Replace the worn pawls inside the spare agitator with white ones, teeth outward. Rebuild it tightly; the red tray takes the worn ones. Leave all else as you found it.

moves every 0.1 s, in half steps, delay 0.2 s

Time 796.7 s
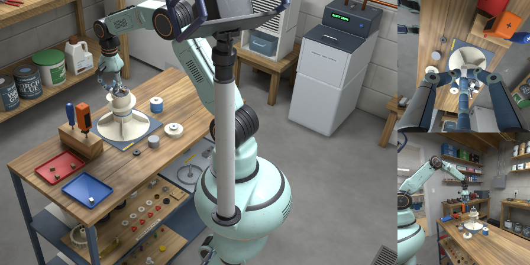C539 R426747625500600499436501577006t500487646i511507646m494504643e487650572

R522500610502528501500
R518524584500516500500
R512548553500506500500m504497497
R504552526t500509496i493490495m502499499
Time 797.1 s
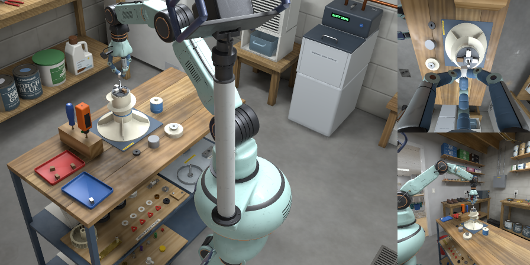C539 R431746650500600499458501591006t500487646i511507646m494504643e487659585

R499540506t500508496i494491495m500500499
R501522498t500507497m500499500
Ri494491496m500499500
R500500500
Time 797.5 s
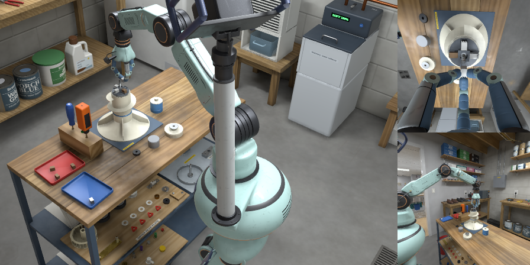C539 R432756655500600499459501591007t500487646i512507646m493504643e486666591

hold
hold
Rt500508496i493491495m502499499
hold
hold
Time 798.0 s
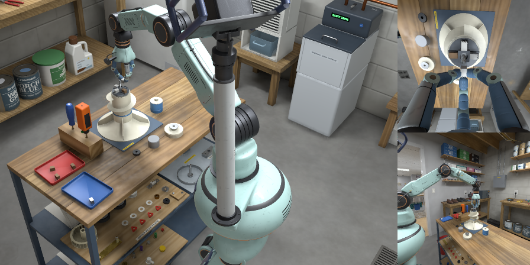C539 R432756655500600499459500591007t500487646i512507646m492504644e486666591

R502510501494502504500t500509496i492490494m503498499
R503520503490504509500
R503522503492504508500m503498498
R502518501t501509495i492489494
